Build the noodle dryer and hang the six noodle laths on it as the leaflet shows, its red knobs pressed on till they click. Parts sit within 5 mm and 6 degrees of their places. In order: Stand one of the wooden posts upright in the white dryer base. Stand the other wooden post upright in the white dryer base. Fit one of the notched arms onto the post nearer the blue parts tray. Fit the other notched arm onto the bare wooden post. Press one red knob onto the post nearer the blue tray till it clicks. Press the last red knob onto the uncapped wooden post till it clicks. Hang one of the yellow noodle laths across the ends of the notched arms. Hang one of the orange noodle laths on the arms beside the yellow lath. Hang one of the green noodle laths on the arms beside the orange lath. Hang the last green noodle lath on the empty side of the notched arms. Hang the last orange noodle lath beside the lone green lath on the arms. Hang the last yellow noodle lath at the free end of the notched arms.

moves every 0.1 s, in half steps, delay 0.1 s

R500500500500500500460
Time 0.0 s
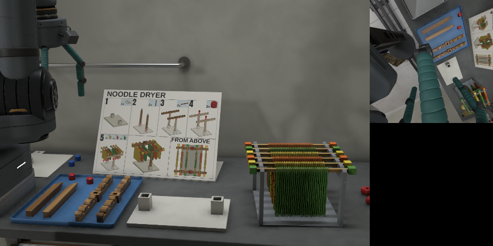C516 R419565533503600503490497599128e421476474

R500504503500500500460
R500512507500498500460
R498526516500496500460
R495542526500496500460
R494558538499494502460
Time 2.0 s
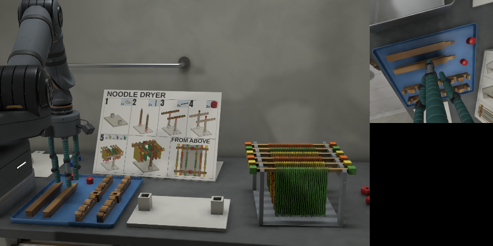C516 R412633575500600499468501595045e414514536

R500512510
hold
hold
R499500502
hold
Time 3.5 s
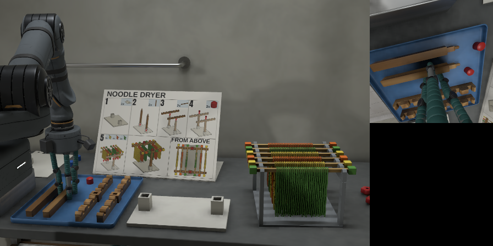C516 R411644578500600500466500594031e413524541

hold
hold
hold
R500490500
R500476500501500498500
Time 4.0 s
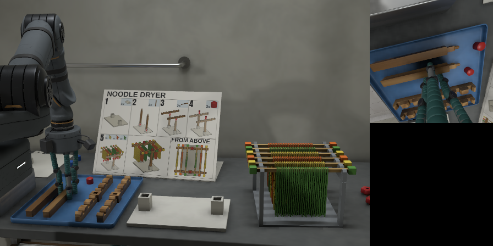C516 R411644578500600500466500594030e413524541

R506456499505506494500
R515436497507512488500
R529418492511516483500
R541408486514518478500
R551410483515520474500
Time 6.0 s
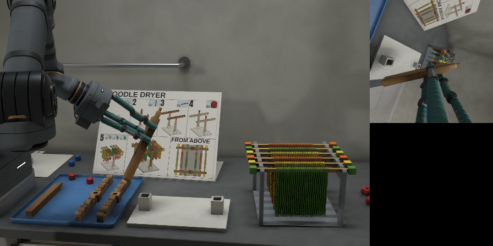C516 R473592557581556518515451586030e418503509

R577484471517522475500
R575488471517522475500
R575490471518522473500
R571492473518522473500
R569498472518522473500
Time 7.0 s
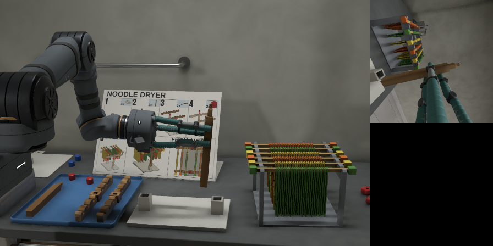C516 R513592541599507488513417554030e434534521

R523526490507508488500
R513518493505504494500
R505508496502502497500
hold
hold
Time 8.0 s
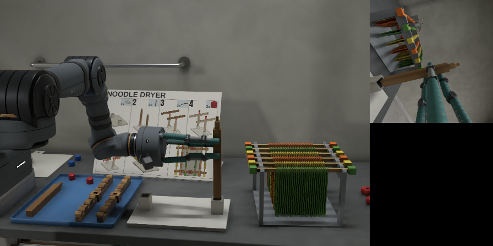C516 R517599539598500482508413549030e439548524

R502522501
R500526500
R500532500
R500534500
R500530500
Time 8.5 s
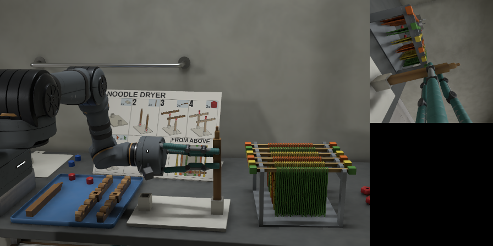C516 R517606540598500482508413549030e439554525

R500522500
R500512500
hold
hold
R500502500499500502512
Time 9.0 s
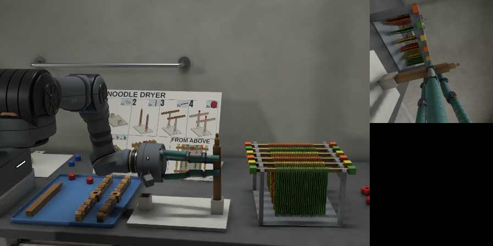C516 R517610540598499482508413549030e439559526

hold
hold
hold
hold
hold
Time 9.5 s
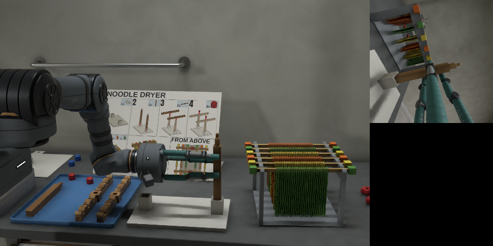C516 R517610540598500482509413549042e438559526

R494500501
R486500502
R471500505
R456498509
R454498510496496505500
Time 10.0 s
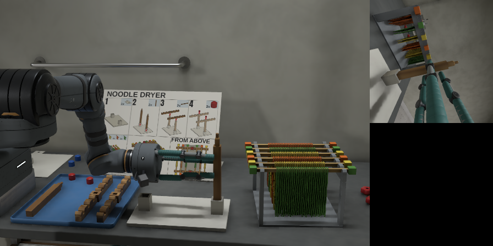C516 R513610540598500483509413549042e436558527

R464496510491490511500
R468492509488484519504
R459486514485480523500
R449482517482480524500
R443484522482480524500
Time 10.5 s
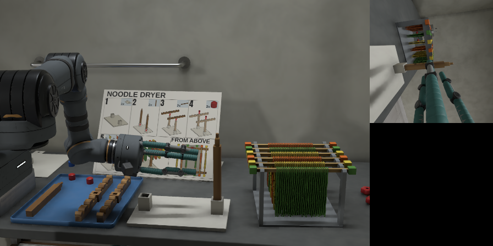C516 R503609543599512494513420558046e428546525

R439486524483480525500
R436490524483482525500
R432494526482480527500
R428498528482480527500
R425502529482480524500
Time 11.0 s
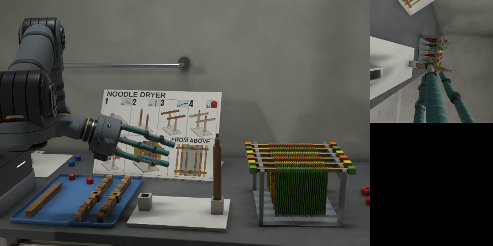C516 R483605551592538511517436575046e418526520

R424506530482480524500
R423508529482478527500
R423510529482478527500
R423512529483480525500e484472491
R421512530483480525500
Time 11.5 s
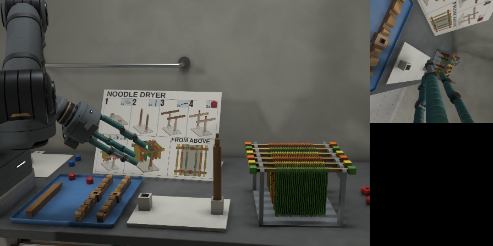C516 R462607559577561520513454588046e411512516

R423512529483480525500
R424514527482480527500
R423514529482478527500
R423514529483478525500
R422516526483478525500
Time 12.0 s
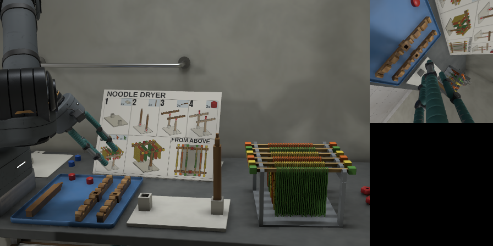C516 R440611567556580522504471596046e408505516

R425520526482480527500
R428522525482480527500
R428524525483478525500
R429528524483478525500
R431534521482478527500
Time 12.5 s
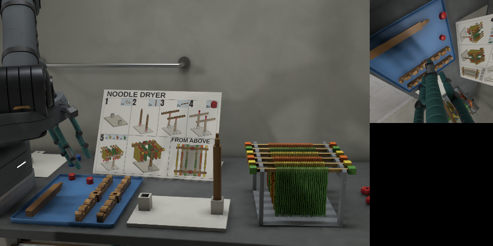C516 R420617574531594516489487598046e406503524

R434542520482478527500
R439550521483478525500
R447552517485480523500
R456548512487484520500
R468540506491488516500
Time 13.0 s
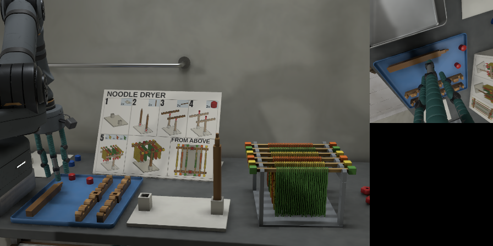C516 R403629579507600504471498596046e404510537

R480528503494492511500
R490514503498496506500
R496504502500498503500
hold
R501500498
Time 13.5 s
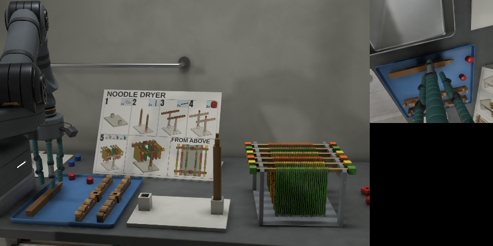C516 R399635580500600500466500594046e404516542

hold
hold
R500508500
R500518500
R500530500
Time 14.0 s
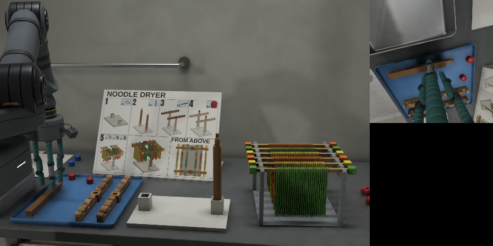C516 R399635580500600500466499594046e404517542

R502534501
R502530501
R500522500500500500460
R500512500500500500460
R500504500500500500460
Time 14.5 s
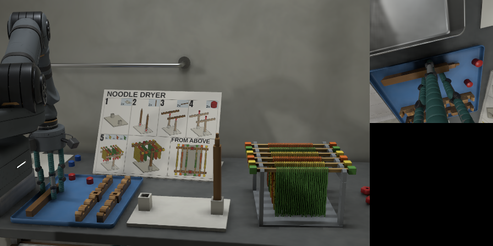C516 R399643580500600500466500594044e404523545

R500502500500500500460
hold
hold
hold
hold
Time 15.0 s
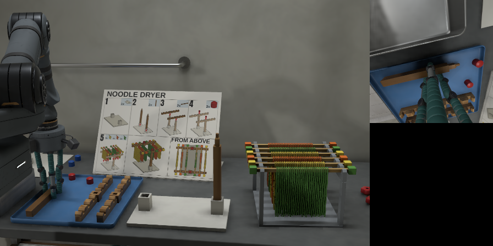C516 R399644580500600500466500594030e404523545

R500490500
R500476500501502498500
R504456498505506494500
R510438497507510488500
R518422493512514481500
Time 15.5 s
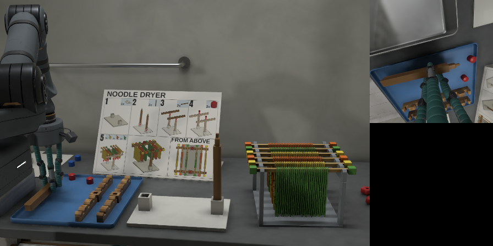C516 R400637580503600503469498595030e403519542

R524412491515520477500
R530412487515522474500
R537418485515522474500
R541426486516522472500
R545432484516524472500
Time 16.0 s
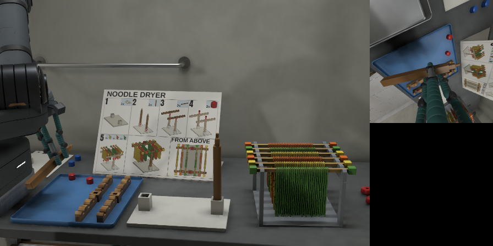C516 R406616577523596514484489598030e400502529

R546442482516524472500
R549452479518522473500
R551460479518522473500
R555466477515522474500
R555472477516522472500
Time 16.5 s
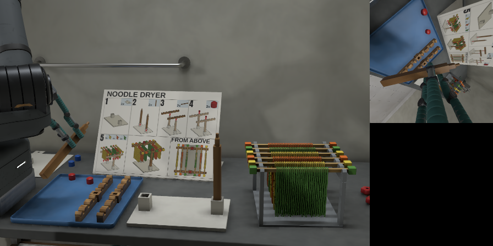C516 R421599572552582522502473596030e398496519

R557476475518524473500
R557478475518524473500
R556480473516522472500
R555482474515522474500
R555482474517522475500
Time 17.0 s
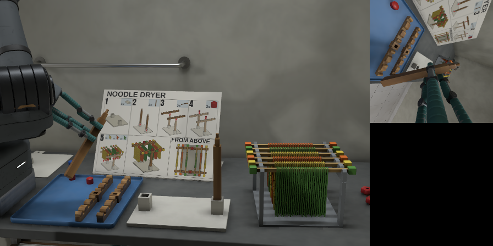C516 R436593564575563520513456589030e396499518

R555482474518522473500
R555484474518522473500
R552486474518522473500
R552488474517522475500
R549490475517522475500e507546523
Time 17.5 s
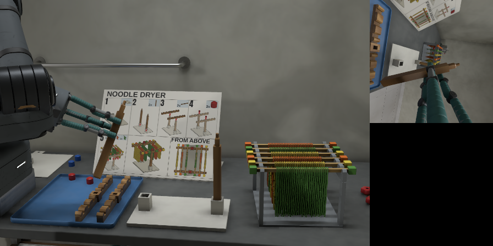C516 R450589558590542513518439577030e395507523

R548494476518522473500
R543500477518520473500
R537508481517520475500
R533518483517520475500
R529526485517520475500
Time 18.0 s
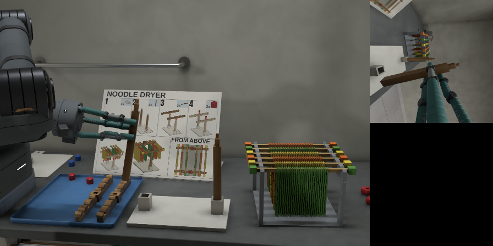C516 R463589551599516496515422560030e397521532

R523530487514518478500
R514528491512514484500
R508520493509510489500
R505512496505504494500
hold
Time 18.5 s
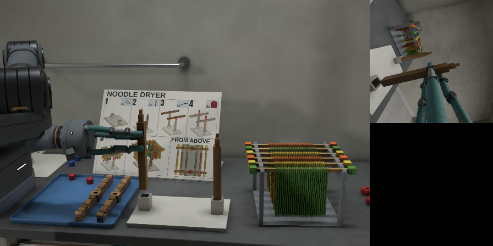C516 R468595548598500483509414550030e400540541

R500502500500500500500
hold
R500500500
R500502500
R500508500
R499516502
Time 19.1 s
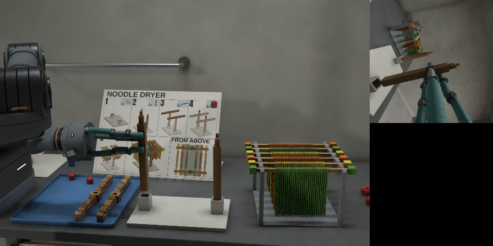C516 R468596548598500482509413549030e400542542

R499520502
R500522503
R502524501
R500526500502498501500
R500532500
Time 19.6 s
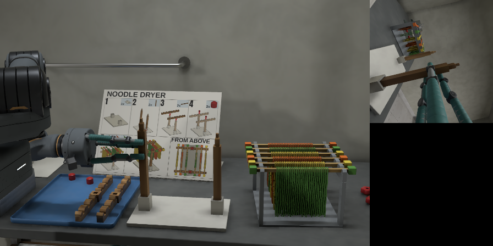C516 R468602549598500482509413549030e400547543

R500536500
R500532500
R500524500
R500512500
hold
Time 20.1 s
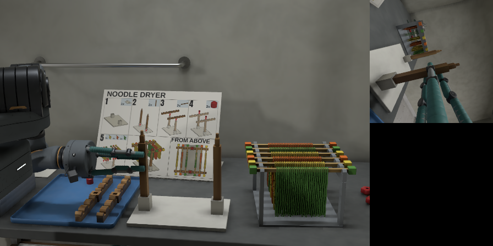C516 R468610549599500483508413549030e399555543

R500502500499500502500
hold
R500502500499500502512
hold
hold
hold
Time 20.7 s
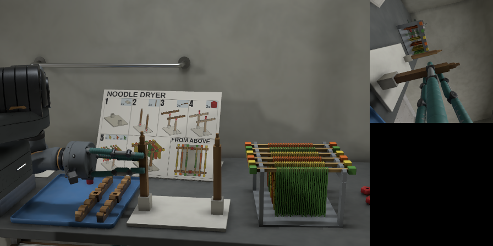C516 R468610549599500483508413549036e399555543

hold
R490500503
R479500504
R462500506
R454500508
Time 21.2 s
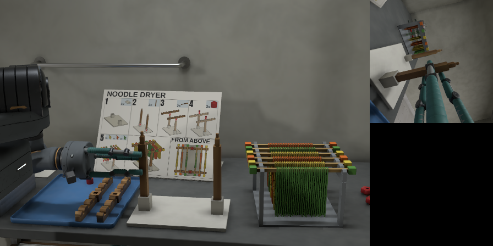C516 R466610549599500483509413549042e397555544

R461502508499498512500
R474504508497494523508
R478504509499492532500
R477506513499492534500
R475506516496492535500
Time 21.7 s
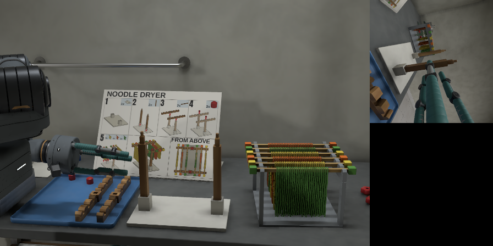C516 R457611551598511486517415551043e391546541

R477506517496492535500
R478506516498492536500
R481506515498492536500
R479506517495492536500
R479506517495492536500
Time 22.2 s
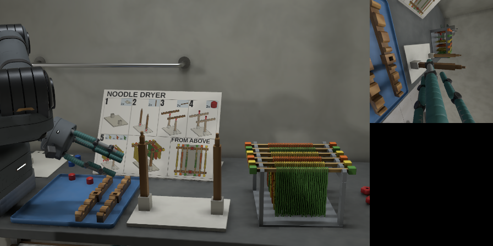C516 R450613556589546494541428555050e394528533

R478506519498492536500
R479506517498492536500
R479506517498492536500
R479508517498490536500
R479510517496490535500
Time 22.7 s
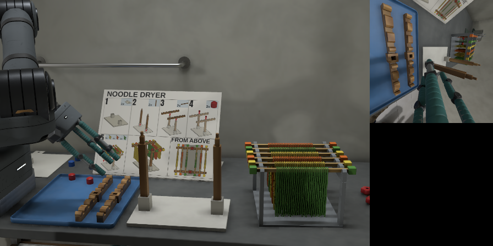C516 R445614560571571499556445561050e403514527

R479512517496492535500
R478516519496492538500
R479520517496492538500
R479526517498492536500
R479532517498490536500
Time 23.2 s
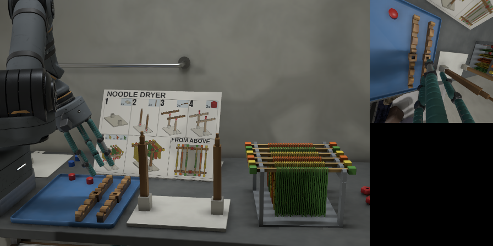C516 R438619565540592501566470569050e414508525

R479540517498490536500
R481544518499492534500
R483544515497494530500
R487538510498494526500
R491528506499496517500
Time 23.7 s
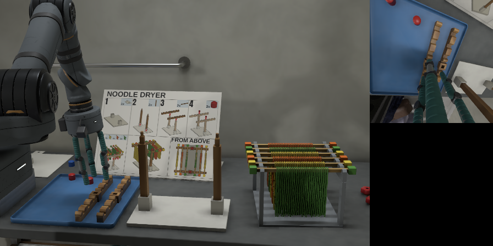C516 R433629570510600501566493574050e424513529

R493516502500498510500
R494506501501498506500
hold
hold
hold
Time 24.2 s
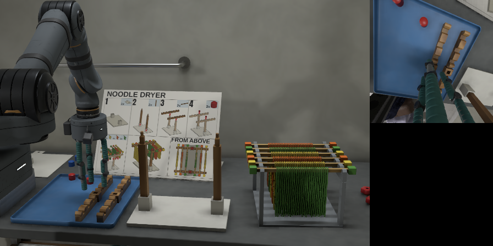C516 R431633571500600501565500576050e427517531

R501508498
R501516498
R501524498
R501530498
R501528498
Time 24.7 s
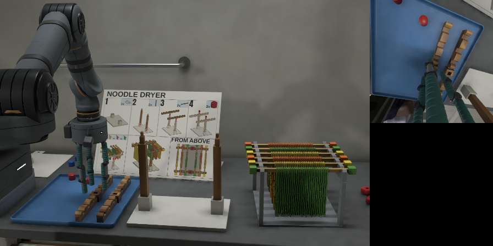C516 R432636571500600500565500576050e427519532

R500518500500500500460
R500510500500500500460
R500504500500500500460
R500502500500500500460
R500500500500500500460
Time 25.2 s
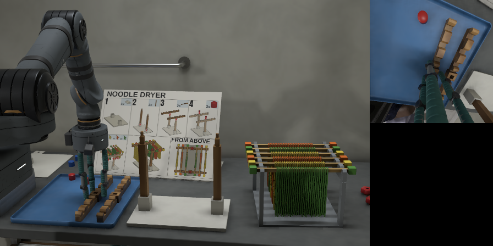C516 R432641571500600500565500576039e428522533

hold
hold
hold
hold
R500490500
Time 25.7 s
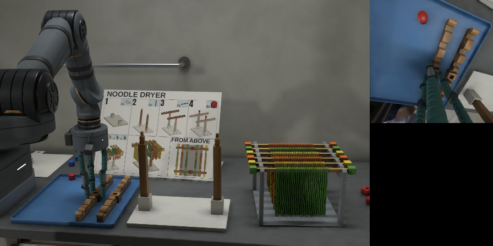C516 R432641571500600500565500576034e428522533

R500476500
R503454500
R505434496
R513418490
R524406485
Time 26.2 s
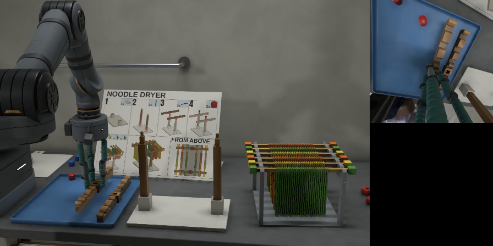C516 R432631570500600501565499576034e428515530

R533400480
R538402476
R545406474
R550410470
R557414468
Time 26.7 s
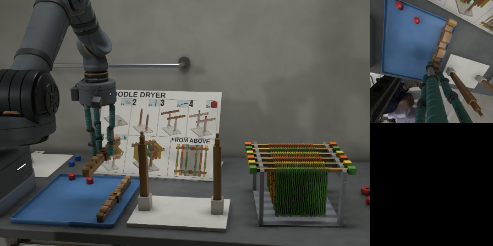C516 R440607565500600501565499576034e432499516

R562420465
R569426462
R572434462498500499500
R568452467
R562470475
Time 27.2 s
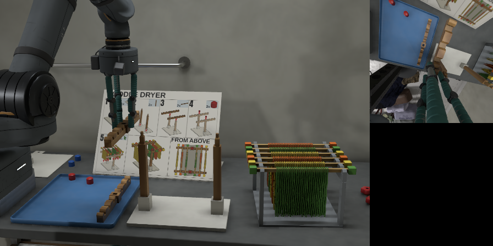C516 R457585555500600501565500576034e438490503

R546486482
R529496489
hold
R503500500
hold
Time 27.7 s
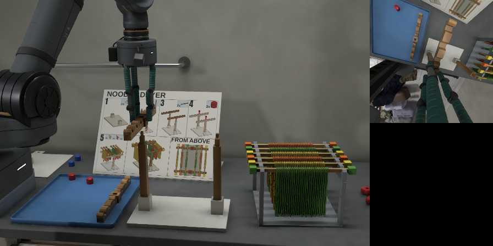C516 R469579549500600500565500576034e443490500

R500500500
hold
R498506499
R500514497
R500520497
R501520498501500498500
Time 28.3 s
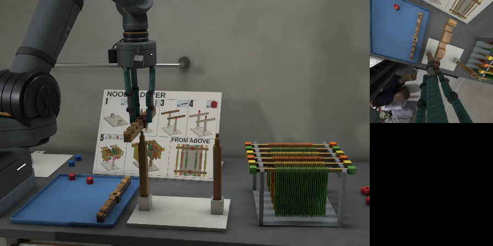C516 R469580549501600500565500576034e443490500

R500520500
R498522499
R500528500
R500532500
R500528500
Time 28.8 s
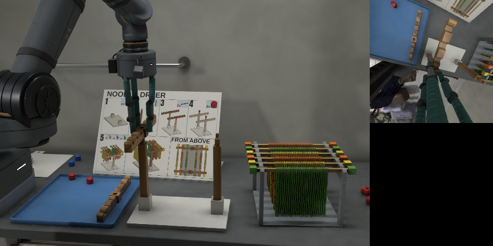C516 R469586549501600500565499576034e444492501

R500518500
R498508499
hold
R500502500
hold
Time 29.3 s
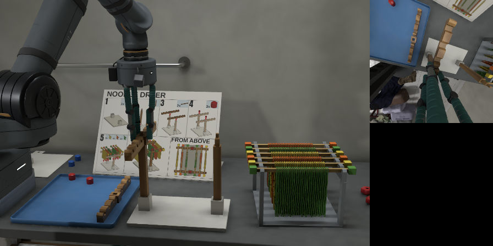C516 R469592549501600500565499576034e444493502

R502502501500500500510
hold
hold
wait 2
R500502500
hold
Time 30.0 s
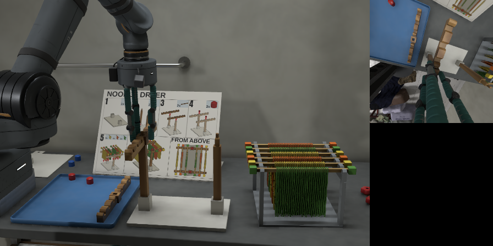C516 R469592549501600500565499576044e444493502

hold
R500498500
R500492500
R499482502
R496466505
R488454509500500500505
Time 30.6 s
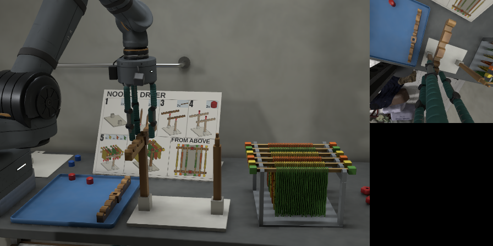C516 R469590549501600500565499576044e444492501

R469452524
R448460541
R436492551497500500500
R432528553
R441558548
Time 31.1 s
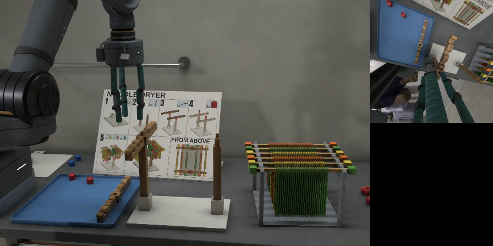C516 R459580557501600500565499576049e438491505

R454574538
R465588526502500501500
R478594519
R489598511
R496600505
